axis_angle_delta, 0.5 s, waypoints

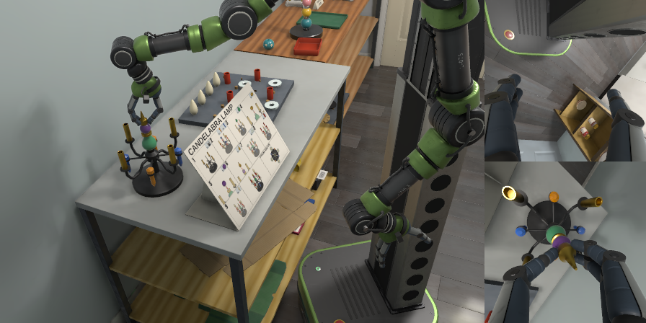R 721 -253 1039, 26 2 -96, 96 8 26, 18, tips 0 -18 145, 12 17 146, -12 17 146. L 20 222 752, -39 0 -92, -92 0 39, 126, tips 0 75 145, 12 -74 147, -12 -74 147. Base. Camera 559 1006 1810, -9 -78 -62, -98 17 -7

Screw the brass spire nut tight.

right position: 0.2 0.2 0.0; rotation: 0.00 0.00 -1.00 73.1; gripper: 0.3; thumb: 0.0 1.7 -0.7; index: 0.0 -1.1 -0.4; middle: 0.0 -1.3 -0.4
left position: 0.0 0.0 0.0
base: 0.0 0.0 0.0
